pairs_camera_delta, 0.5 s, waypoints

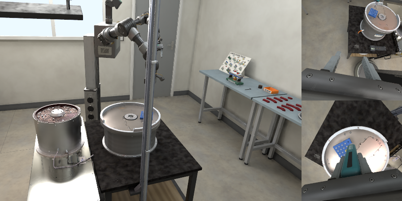R -4 -42 1607, -6 92 39, -30 36 -88, 34. L 70 -427 2222, 6 96 -28, -98 1 -18, 60. Base. Camera 1711, 6 -92 -39

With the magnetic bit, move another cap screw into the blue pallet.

R: position x=-66 y=-55 z=-34 rotation rx=+0.1 ry=+0.2 rz=+0.0 grip=-34 | L: position x=-1 y=+0 z=+1 rotation rx=-0.1 ry=-0.5 rz=+0.0 | base forward=+0 left=+0 turn_left=+0.1
